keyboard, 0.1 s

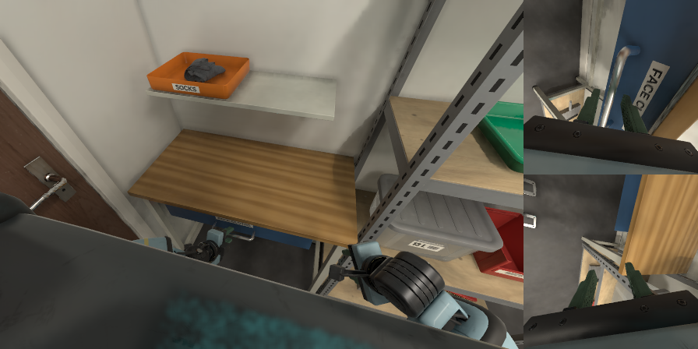R 225 541 195, -1 89 46, -20 -45 87, 48. L -124 739 375, 34 61 72, 17 -79 59, 36. Base. Head 15 47. Camera 1444, 0 73 68, 100 0 0

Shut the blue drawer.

L> a3 r5 s5
